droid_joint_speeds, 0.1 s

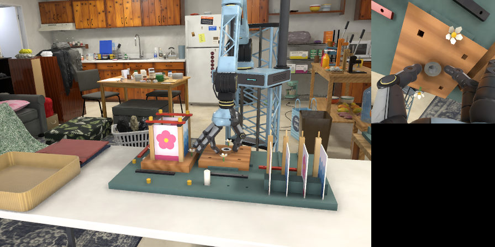R joints -28 47 -1 109 2 24 64, 615 287 79, 0 0 -100, 78 -62 0, 54, tips 0 -40 176, 30 125 157, 0 37 178, -30 124 158. Torso joints 607. Base. Camera 1642 988 542, -71 -64 -27, -66 75 -3

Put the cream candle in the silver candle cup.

[0.00, 0.00, 0.00, 0.00, 0.00, 0.00, 0.00, 0.66, 0.000, 0.000, 0.000, 0.000, 0.000, 0.000, 0.000, -0.028, 0.001, 0.000, 0.000, 0.000, 0.000, 0.000, 0.000, 0.00]
